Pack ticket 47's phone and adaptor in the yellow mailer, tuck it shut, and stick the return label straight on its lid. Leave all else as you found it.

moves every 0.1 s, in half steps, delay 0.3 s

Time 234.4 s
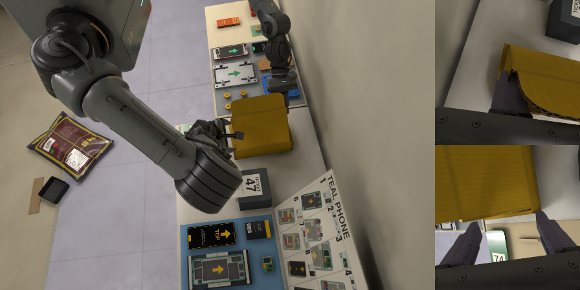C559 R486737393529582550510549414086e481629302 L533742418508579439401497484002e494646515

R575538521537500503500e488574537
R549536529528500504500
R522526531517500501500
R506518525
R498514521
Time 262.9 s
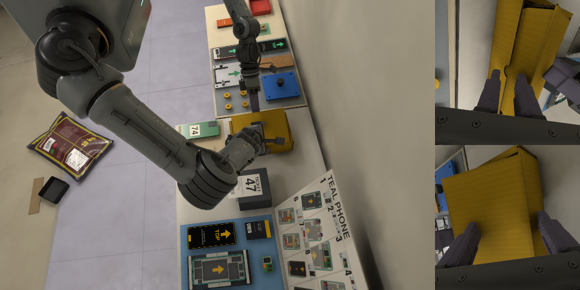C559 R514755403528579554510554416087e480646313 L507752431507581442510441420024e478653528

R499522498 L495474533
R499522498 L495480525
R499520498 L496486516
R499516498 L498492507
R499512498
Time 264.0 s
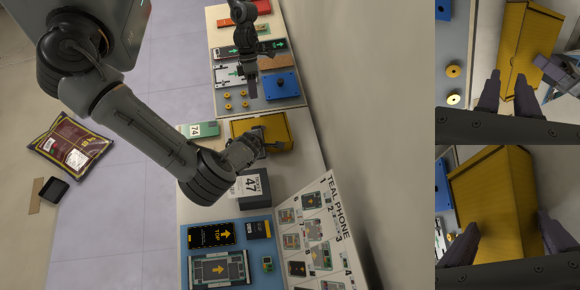C559 R514762403528579554510554416087e479650316 L506744441507581442510441420024e474645538

R497430470502510501460 L558500457527496494500
R483414457509522503460 L569502452534494494500
R456418446519540507500 L558502457530496495500
R434428441527556506463 L541500471522498495500
R414452438530562503500e389504419 L519500488512498498500
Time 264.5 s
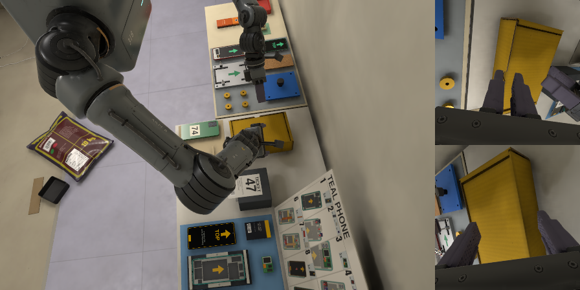C559 R513751398530579554505555417082e479644310 L516744435511588455510454412009e481647531

R408472432529560499500e388516442 L505500496
R407490428528558496500e392530462
R408504426525558492500e400542482
R409518421524558489500e411556504
R415530419523556487500
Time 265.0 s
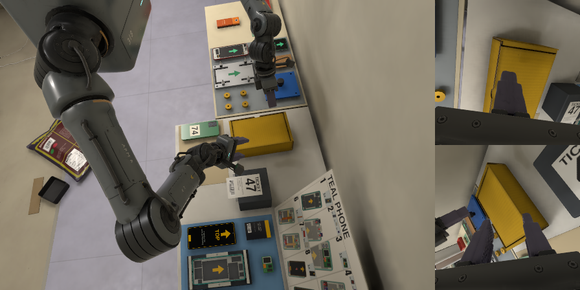C559 R493736381555567549465572440039e455642288 L523744429514594467511466407000e490649517

R434542422520558483500
R454548426519558480500e415584557
R481542445515550481500e423570555
R503532463509538487500e445548546
R513518479504522493500e471526530
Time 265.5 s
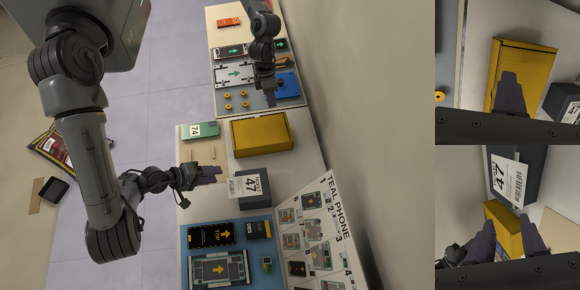C559 R472744360582551525453586481038e432656290 L523744429514593467511466407000e490649517

hold
hold
hold
hold
hold
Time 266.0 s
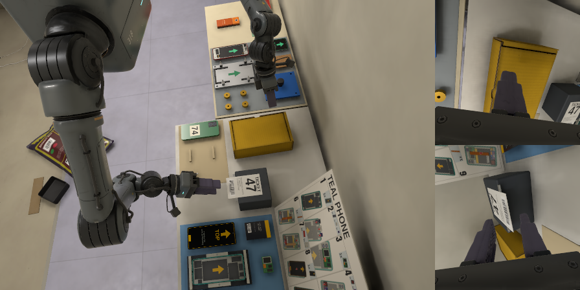C559 R472750353590542508458591497038e420667300 L523744429514593467511466407000e490649517

R515502502e496502501
R528506502e494502500
R537508503e492502500
R537508503e492500502
R534506502e492502502
R530506501e492502502
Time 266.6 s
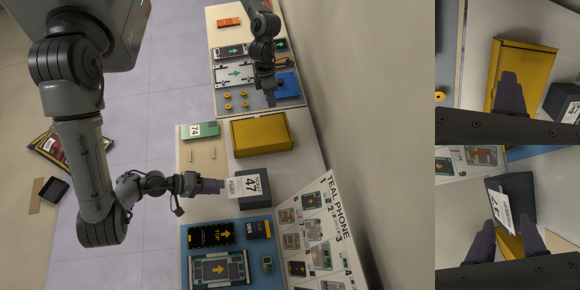C559 R476750354590542508458591497038e419668300 L523744429514593467511466407000e490649517

R517504501e494502502
R504500501
hold
R498500501500500500462
R500500500
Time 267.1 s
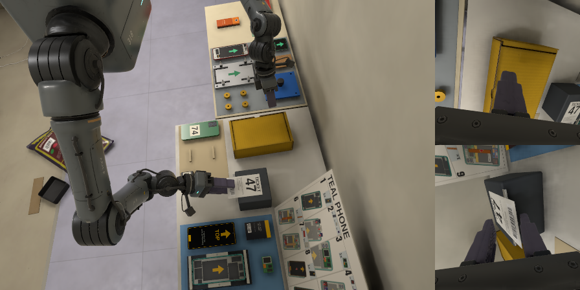C559 R484752354590542508458591497038e417668300 L523744429514593467511466407000e490649517

hold
hold
hold
hold
hold
hold
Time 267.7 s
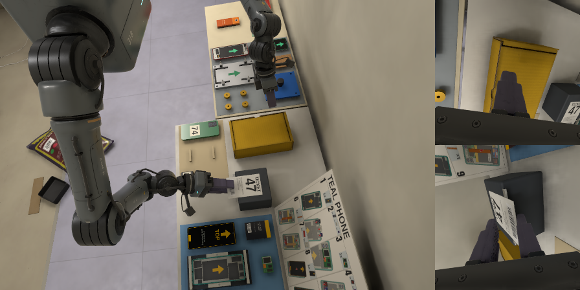C559 R484752354590542508458591497022e417668300 L523744429514593467511466407000e490649517

hold
hold
R498482499
R494460500
R489440499
R489428504
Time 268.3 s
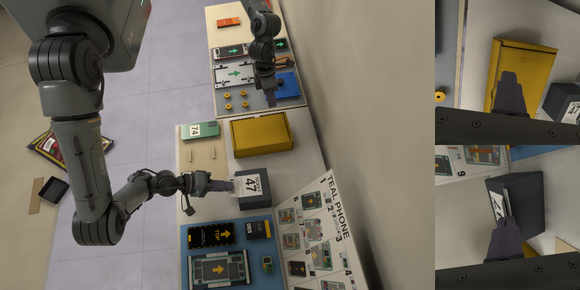C559 R484751354590542508458591497000e417668300 L523744429514593467511466407000e490649517

R500422521e481476479
R510424545e474494497
R527446575e483526528
R543470600499498498500
R552486614
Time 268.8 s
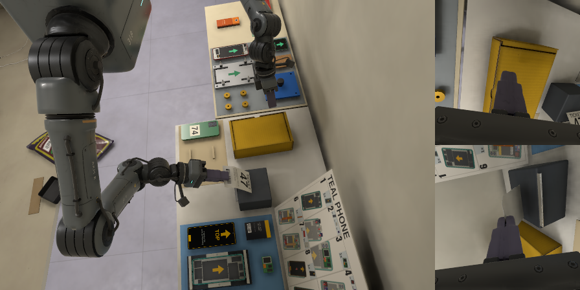C559 R482733357590543508457590497000e414661293 L523744429514593467511466407000e490649517

R554498613
R552508609e533560593
R550514608500498500500e537552593
R549522604
R543530593500498500500
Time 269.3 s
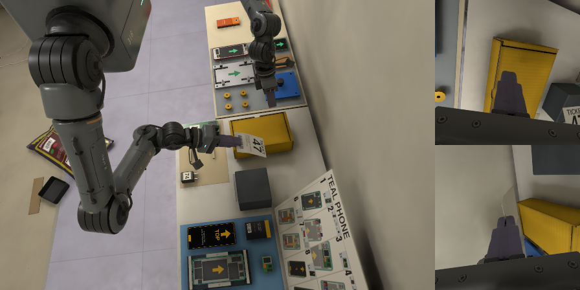C559 R494728385590542508458591496000e415674309 L523744429514593467511466407000e490649517

R531534568501496502500
R518532538
R507520515
hold
hold
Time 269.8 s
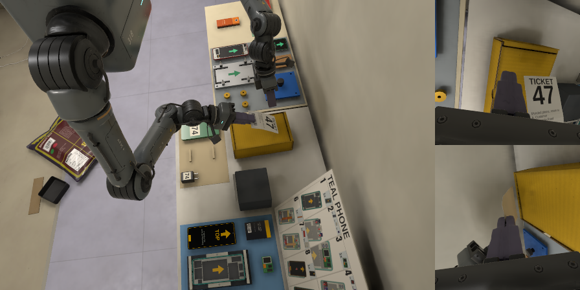C559 R506735409590542510458591495000e423685333 L523744429514594468511466407000e490649517

R499500498
hold
hold
R502510499
R501520498
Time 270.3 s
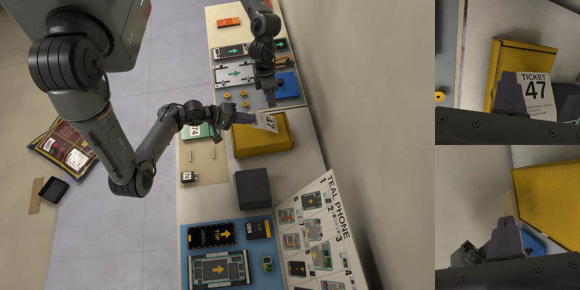C559 R506736410590543510458591495000e423686335 L523744429514593467511466407000e490649517

R499524498
R498526499
R492526500
R487526500 L499500498
R485526498 L500504481
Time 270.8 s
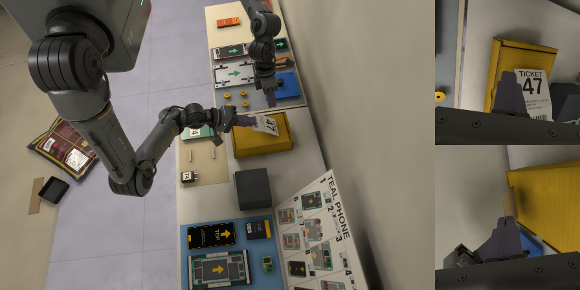C559 R506741410590542510458591495000e423686336 L523744429514593467511466407000e490649517

R485526498 L500510460
R489526497 L502514432
R491524497e504500505 L504518417
R493522498 L502530430
R496518499 L499540456
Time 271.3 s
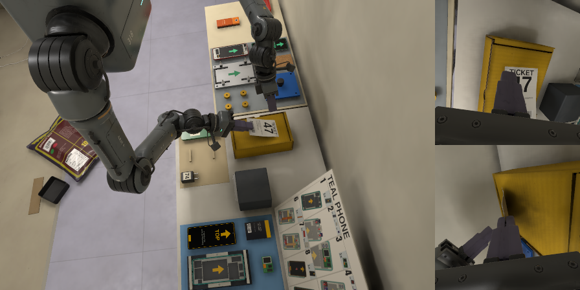C559 R503748410590542510458591495000e421686338 L523746423514593467511466407000e491650514

R495512504 L499538484
L499528498
L500520500
R500500500500500500514 L501516502
L500510500
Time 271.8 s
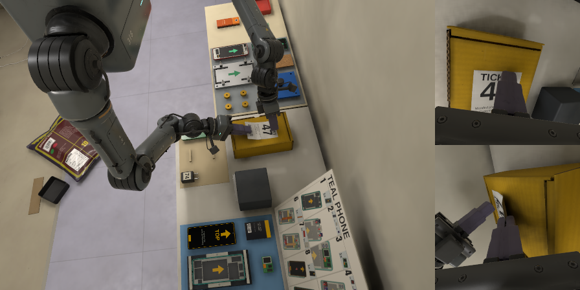C559 R501753409590542510458591495000e422687340 L524754410514594467511466407000e493656498

hold
hold
hold
hold
hold
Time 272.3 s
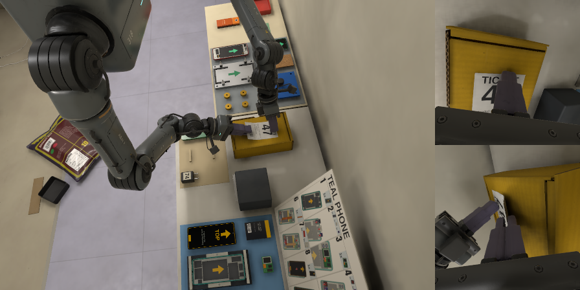C559 R501753409590542510458591495012e422687341 L524756410514593467511466407000e493657498

hold
hold
hold
R484498496
R465494494 L500506500
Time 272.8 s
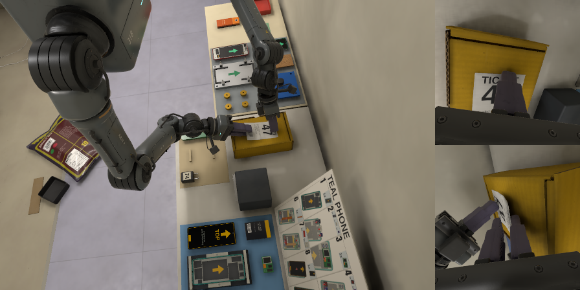C559 R501753409590542510458591495015e422687341 L524756410514593467511466407000e493657498

R451492490 L500496500
R445486485 L498484499e506490506
R439464473 L482478497e504490511
R438446456498496501500e458478431 L468484497e496498516
R449446449495484510500e467462399 L455498495
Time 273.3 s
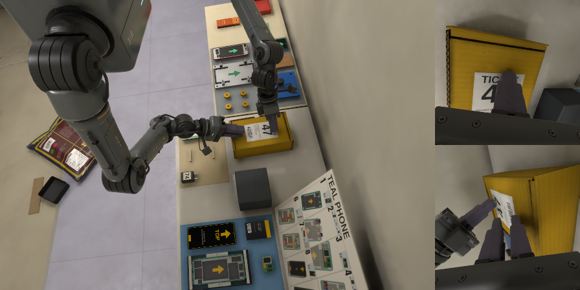C559 R493751408590543510458590495015e418686338 L523755410514594467511466407000e493657498

R461454453490468522540e495446376 L456508493
R483468459482454529540 L475512495
R497484463476446530540 L496516499
R506494465471444530540 L502516501
R509498462467442529540 L500514500
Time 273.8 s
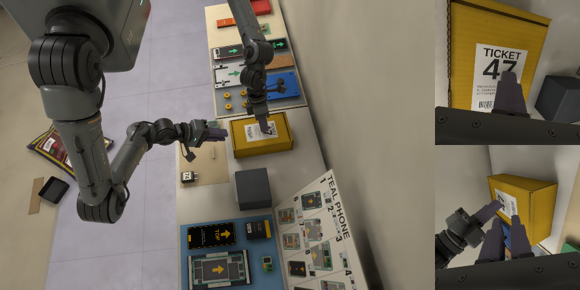C559 R479739397581554522449584482015e411678316 L514754409514593467511466407000e492657500

R514500456463444524532
R516502449462446518500
R520504448460444514500 L498496501
R526502442457444511500 L496484501
R531502438456444505500 L483480499
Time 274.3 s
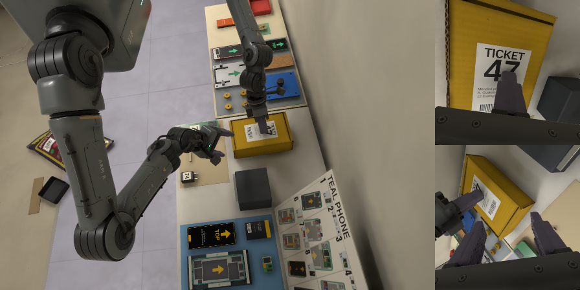C559 R482737386549580536454558433071e427657290 L514756409514593467511466407000e491659500

R538502438456444499500 L467484495
R539502438456444493500 L455496495
R540500440459448490500 L455506495
R532500455468458491500 L472514496
R524500468479472492500 L491516497
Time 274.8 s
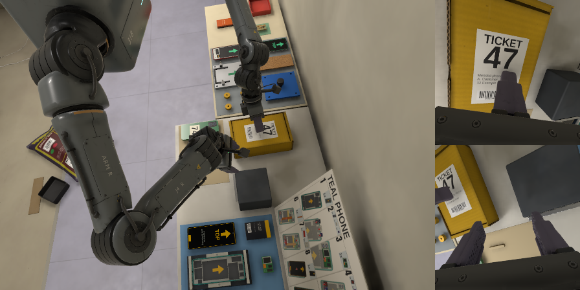C559 R489737370530593520497522403071e441648286 L509752408514593467511466407000e491658502

R514500483490486495500 L500516500
R504500493 L500514500
hold
R500500500500500500500 L500508500
hold
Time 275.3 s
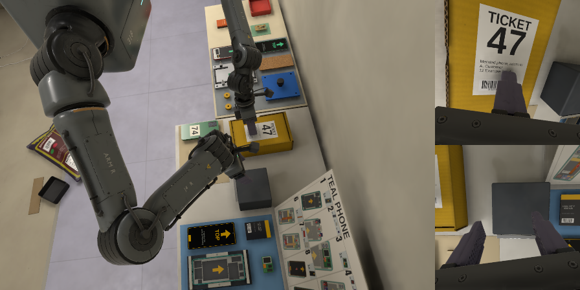C559 R496737361533594509526500403071e446644285 L504756408514593467511466407000e488661501

hold
L501490502
L499472502
L500454508503504497500
L500446521508512493540
R500500500 L500448554517524488540
L500454588524534484540
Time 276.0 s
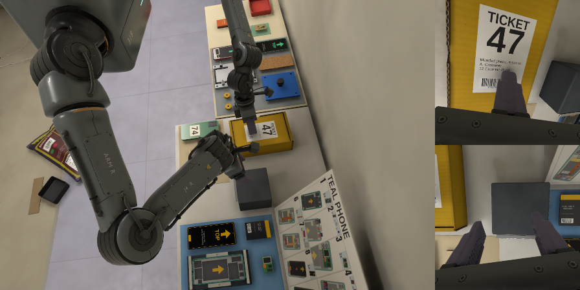C559 R496737361533594509526500403071e446644285 L504753408514593467511466407000e489660502

L500466611524538482540e509446564
L499476620523536480540
L498484616521534479540
L498490603517532480526
L499494580512524484500
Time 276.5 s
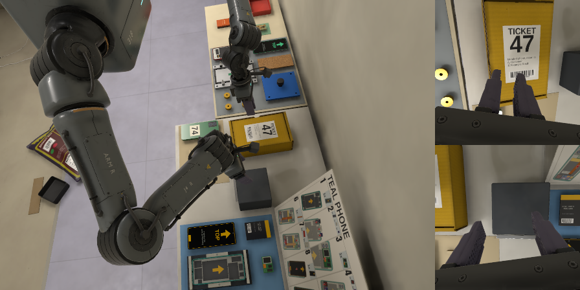C559 R496737361533594509526500403071e446644285 L504740426519596479485481403029e492649514

L500496554507516489500
L500500527503508495500
hold
hold
hold
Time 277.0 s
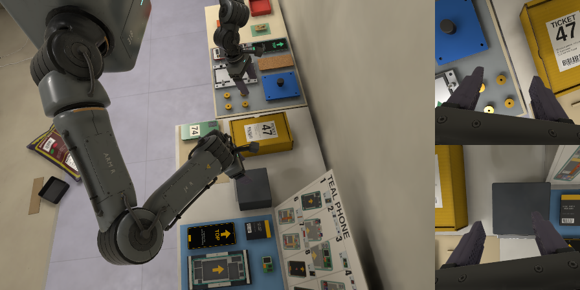C559 R496737361533594509526500403071e446644285 L503737450530594486459499409070e485639532

hold
hold
hold
hold
hold
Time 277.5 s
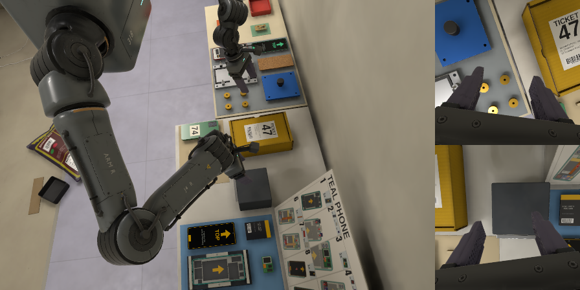C559 R496737361533594509526500403071e446644285 L504737451531594485458500409070e484638533

hold
hold
hold
hold
hold
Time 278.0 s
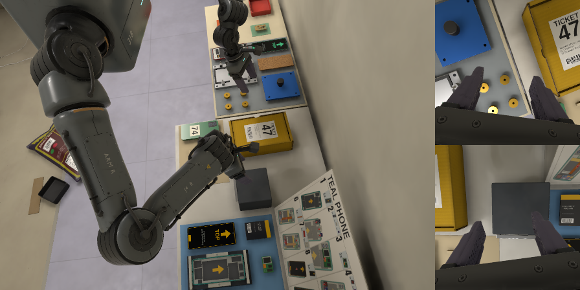C559 R496737361533594509526500403071e446644285 L504737451531594485458500409070e484638533

done
